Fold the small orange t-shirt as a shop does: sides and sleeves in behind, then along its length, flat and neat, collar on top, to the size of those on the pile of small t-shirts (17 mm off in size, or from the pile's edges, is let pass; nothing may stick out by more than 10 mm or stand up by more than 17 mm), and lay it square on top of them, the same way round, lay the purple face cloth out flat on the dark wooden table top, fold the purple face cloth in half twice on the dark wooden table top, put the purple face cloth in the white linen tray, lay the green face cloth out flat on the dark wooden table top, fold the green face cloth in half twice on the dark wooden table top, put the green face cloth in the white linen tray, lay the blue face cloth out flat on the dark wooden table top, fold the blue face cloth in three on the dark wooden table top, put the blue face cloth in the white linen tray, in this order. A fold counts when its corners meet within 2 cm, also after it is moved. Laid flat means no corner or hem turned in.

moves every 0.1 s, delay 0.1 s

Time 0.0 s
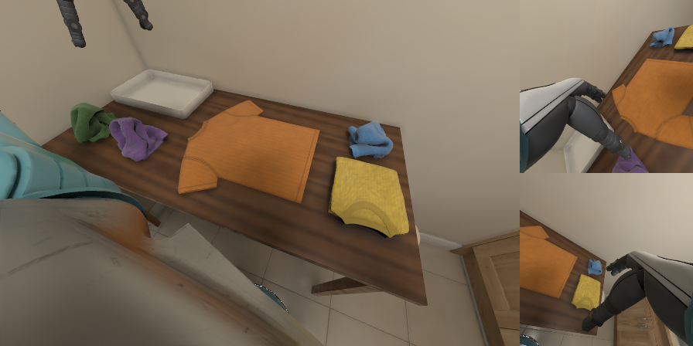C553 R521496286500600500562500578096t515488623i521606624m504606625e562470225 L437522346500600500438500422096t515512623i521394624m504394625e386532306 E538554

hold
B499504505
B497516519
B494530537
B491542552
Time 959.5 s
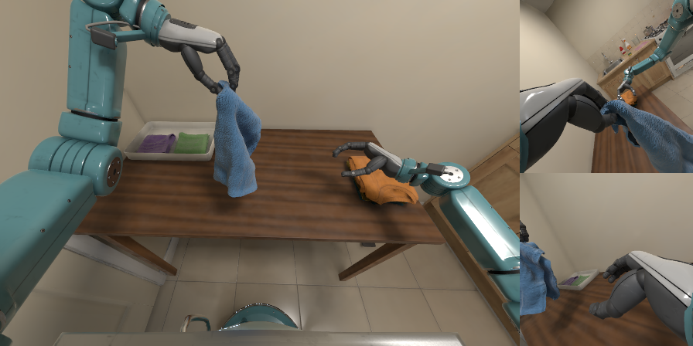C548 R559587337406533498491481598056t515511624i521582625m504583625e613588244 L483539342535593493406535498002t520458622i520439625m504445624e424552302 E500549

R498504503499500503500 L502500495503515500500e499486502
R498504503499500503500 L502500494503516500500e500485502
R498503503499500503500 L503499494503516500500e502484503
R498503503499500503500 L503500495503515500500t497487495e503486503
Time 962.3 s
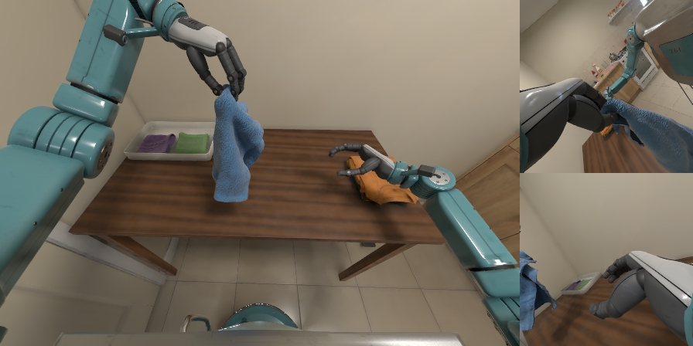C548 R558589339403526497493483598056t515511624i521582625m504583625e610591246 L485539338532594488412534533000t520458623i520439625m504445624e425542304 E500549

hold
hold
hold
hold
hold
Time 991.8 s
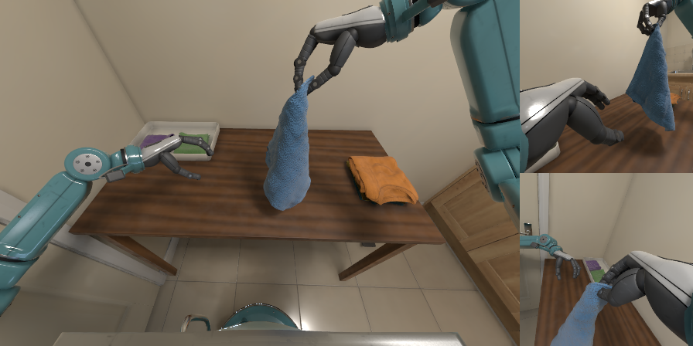C548 R522534335459590485429479567000t516540623i521555624m504556624e598545293 L462583333576564498463541416058t515490625i521417626m504417625e386585253 E500549

R502500502503488499500 L499506504493497490500
R502500501504488499500 L500506504494496490500
R502499501504488499500 L500507504495495490500
R502499501504488499500 L501507504495495490500
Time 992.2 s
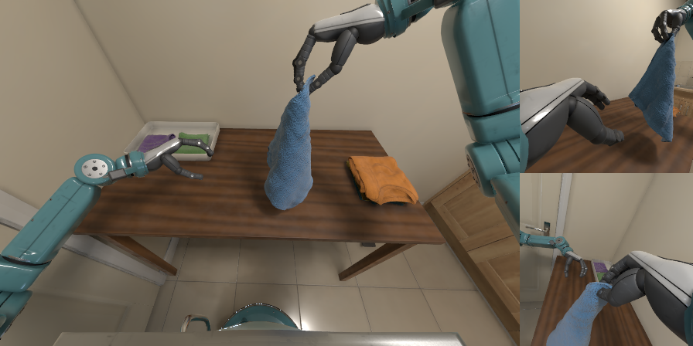C548 R523534335463591483419478555000t516540623i521555624m504556623e596545294 L462585334584554495472537411058t515490625i521417626m504417625e388588251 E500549

R502500502505488500500i499489496 L501507504495495490500
R502500502505487500500 L502506504495495491500
R502500502504487500500 L502507504495496491500
R501500501504488499500m500497499 L503507504495496490500
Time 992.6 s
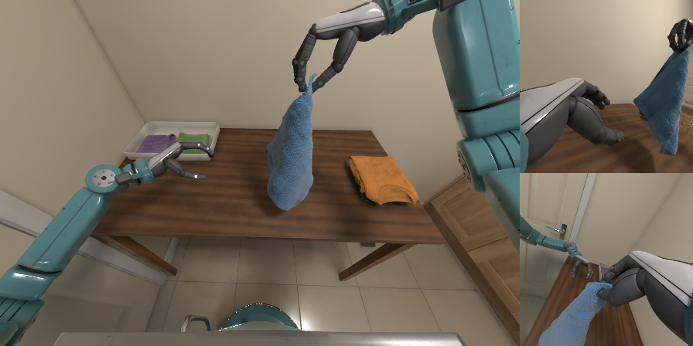C548 R524534336467593482411475538000t516540623i521555624m504556623e593544296 L462587336591541498483533407058t515490625i521417626m504417625e391592249 E500549

R501500501504488499500 L503508504495495490500
R502499501505488500500 L503507504495495490500
R502499502505488500500 L504507505495495490500
R502500502504488499500 L504507505495495490500
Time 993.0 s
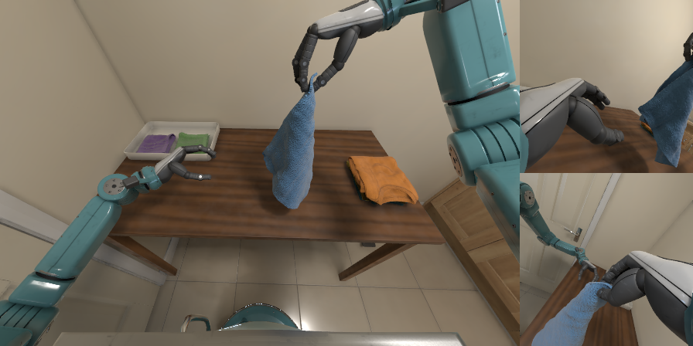C548 R525533336471594483405474517000t516540623i521554625m504555623e588542298 L464590338597526502495527404058t515490625i521417626m504417625e397598246 E500549

R502500501504487499500m501497499 L504507505495496490500
R502500501504488499500 L504507504495496490500
R502500501504490500500 L505506503496496492500
R501500501503493500500t501516494m500497499 L504504502497497494500
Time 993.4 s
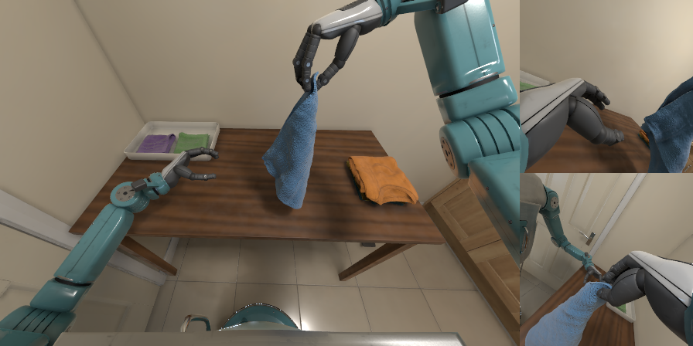C548 R526534337475595484403474499000t516540623i521554625m505555624e584539300 L466592340599512507504520402058t515490625i521417626m504417625e403602244 E500549

L502502501
hold
Ri499488496m500496499
R500500500500499500500
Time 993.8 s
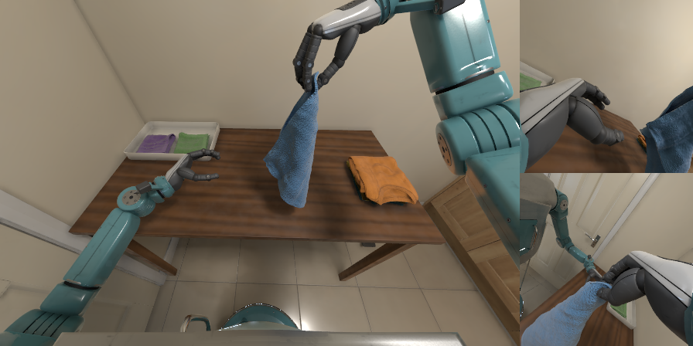C548 R526534337475596484404474494000t516540623i521555625m504555624e584539300 L467593341599509509507518402058t515490625i521417626m504417625e404603244 E500549

hold
R500500500500500500500t501517493i499488495m500496498
Rt501518493
hold
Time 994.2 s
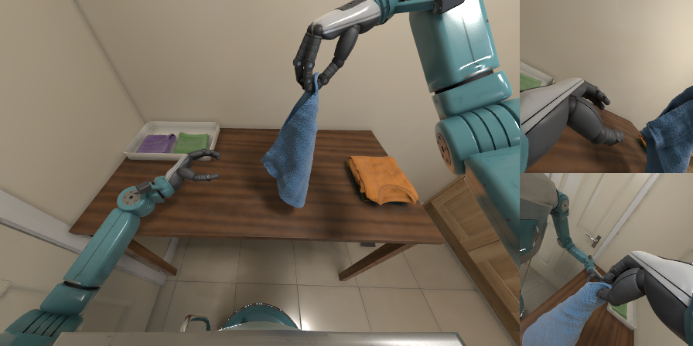C548 R526534337475596484404474493000t516539624i521554625m504554624e584538300 L467593341599509509507518402058t515490625i521417626m504417625e404603243 E500549

hold
hold
hold
hold
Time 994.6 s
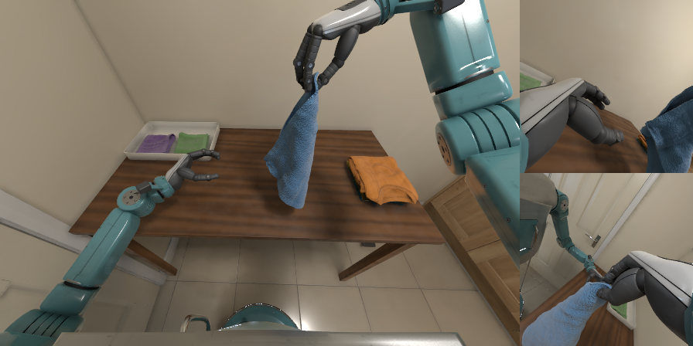C548 R526534337475596484404474493000t516540624i521554625m504554624e584538300 L467593341599509509507518402058t515490625i521417626m504417625e404603244 E500549

hold
hold
hold
hold
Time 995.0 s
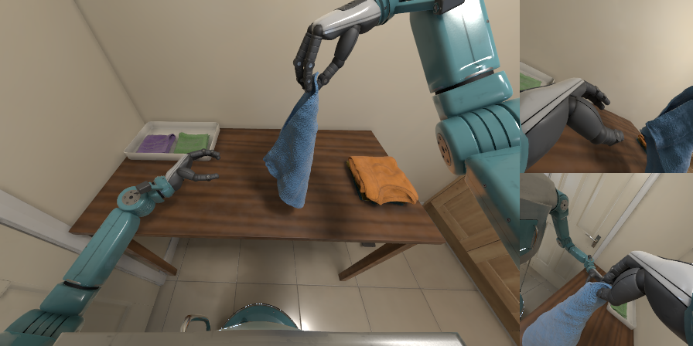C548 R526534337475596484404474493000t516540624i521554625m504554624e584538300 L467593341599509509507518402058t515490625i521417626m504417625e404603244 E500549

hold
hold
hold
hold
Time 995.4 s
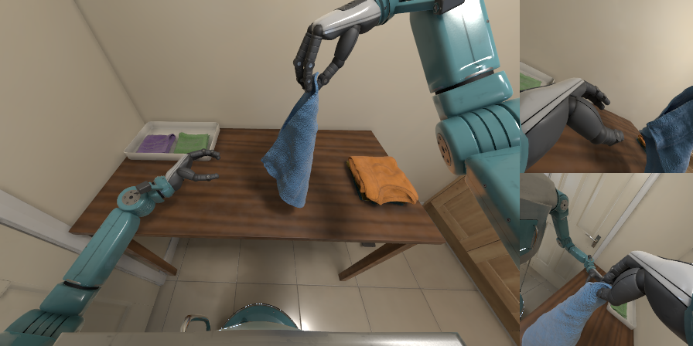C548 R526534337475596484404474493000t516540624i521554625m504554624e584538300 L467593341599509509507518402058t515490625i521417626m504417625e404603244 E500549

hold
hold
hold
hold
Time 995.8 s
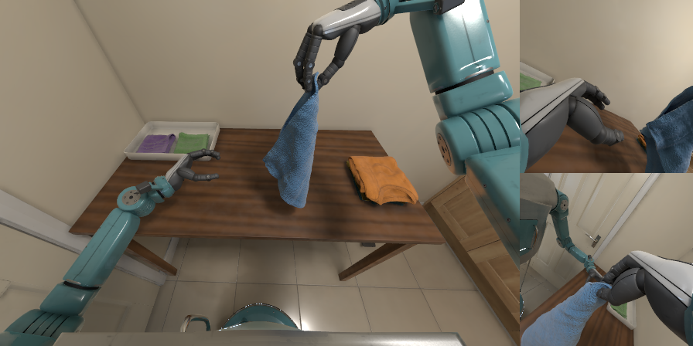C548 R526534337475596484404474493000t516540624i521554625m504554624e584538300 L467593341599509509507518402058t515490625i521417626m504417625e404603244 E500549

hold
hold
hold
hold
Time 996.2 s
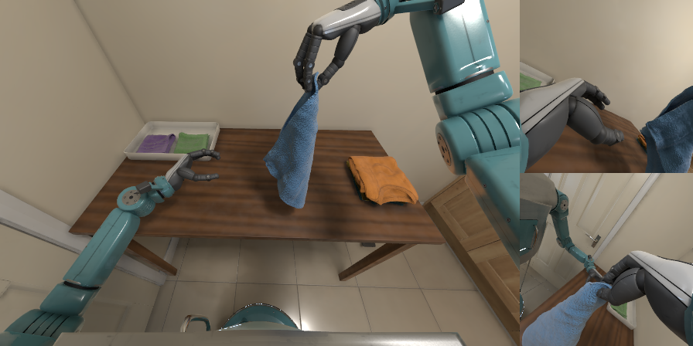C548 R526534337475596484404474493000t516540624i521554625m504554624e584538300 L467593341599509509507518402058t515490625i521417626m504417625e404603244 E500549

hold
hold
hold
R500500499 L502500500499502500500t500497500i500501500m500502500
R500500498500499500500 L505499500498505500500t500495500i500505500m500505500
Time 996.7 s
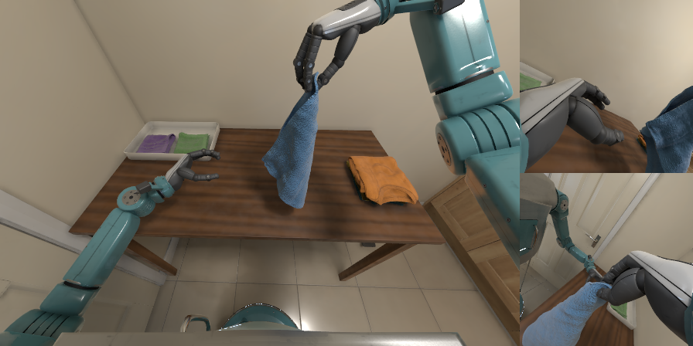C548 R526534337475596484404474493000t516540624i521554625m504554624e584539300 L467593341599509508507518402058t515489625i521417626m504417625e404603244 E500549

R500500497500498500500 L508498500497508499500m500505500
R500500497500497500500 L510498500496509499500t500498500i500501500m500501500
R500500496500497500500 L512498500495510499500t501491499i500504499m500502499
R500499496500497500500 L512498500494511499500t500498500i500502500m500501500
